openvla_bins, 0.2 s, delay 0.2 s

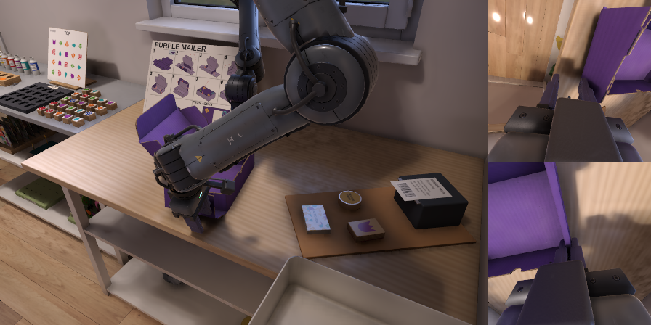R 6 -31 1076, 6 80 59, 34 -57 75, 10. L -101 131 829, 13 64 76, 32 -75 58, 40. Base. Camera 619, -3 -83 -55

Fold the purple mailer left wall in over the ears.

128 128 128 128 128 128 22 134 116 138 155 133 121 109 128 128 128
